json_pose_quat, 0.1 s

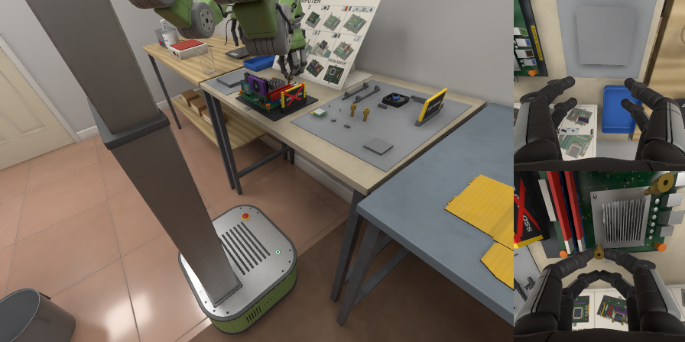R 459 99 872, 0 0 -100, 8 100 0, 9, tips 19 -13 146, 18 13 145, -18 6 143, -18 -6 143. L 456 392 943, 0 0 -100, 3 100 0, 72, tips 18 44 147, 18 -44 147, -18 -44 147, -18 44 147. Base. Camera -133 -555 1193, 37 65 -66, 80 -58 -13
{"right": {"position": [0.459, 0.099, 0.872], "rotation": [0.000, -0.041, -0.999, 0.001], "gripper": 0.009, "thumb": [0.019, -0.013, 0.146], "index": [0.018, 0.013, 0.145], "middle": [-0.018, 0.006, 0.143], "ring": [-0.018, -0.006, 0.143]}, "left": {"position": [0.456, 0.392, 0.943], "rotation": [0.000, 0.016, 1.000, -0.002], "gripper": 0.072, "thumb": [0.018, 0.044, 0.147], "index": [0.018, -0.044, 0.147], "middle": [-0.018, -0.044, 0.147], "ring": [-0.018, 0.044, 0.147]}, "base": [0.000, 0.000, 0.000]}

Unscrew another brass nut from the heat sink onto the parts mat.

{"right": {"position": [0.457, 0.108, 0.872], "rotation": [0.001, 0.221, -0.975, 0.001], "gripper": 0.000, "thumb": [0.018, 0.000, 0.140], "index": [0.018, -0.004, 0.138], "middle": [-0.018, -0.004, 0.138], "ring": [-0.018, 0.004, 0.138]}, "left": {"index": [0.018, -0.043, 0.147], "middle": [-0.018, -0.043, 0.147], "ring": [-0.018, 0.044, 0.146]}}
